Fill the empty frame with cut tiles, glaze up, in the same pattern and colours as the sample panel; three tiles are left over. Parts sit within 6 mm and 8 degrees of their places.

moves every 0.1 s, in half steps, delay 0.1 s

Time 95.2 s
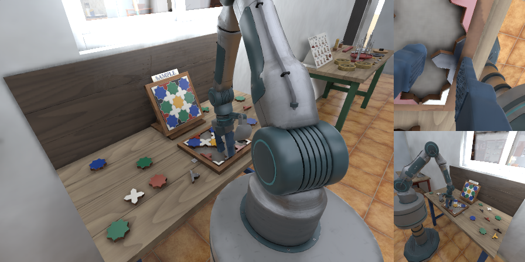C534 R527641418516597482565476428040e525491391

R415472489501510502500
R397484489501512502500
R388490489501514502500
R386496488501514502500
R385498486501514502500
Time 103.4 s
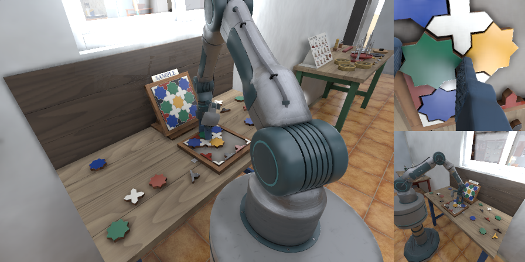C534 R506646451506598482535481408064e519509404

R500498496500500500510
R501498497500500500506
hold
hold
hold
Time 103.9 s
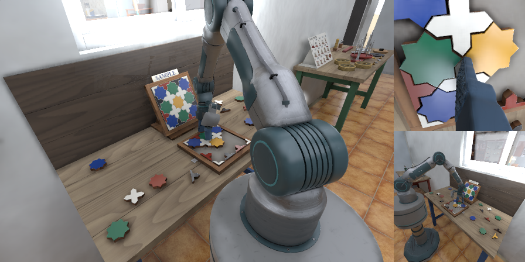C534 R507646451506598482535481408070e519509404

R499488498
R498478496
R486466489500502500500
R469460481500504500506
R447464472500506500500
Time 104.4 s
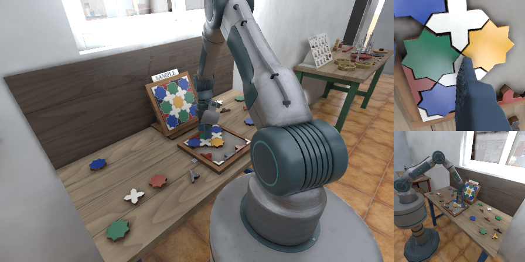C534 R505641450506598482534481408071e518505401

R427474464500510500500
R413484457500512500500
R405490454500514500500
R403494453500514500500
R401498454498514501500
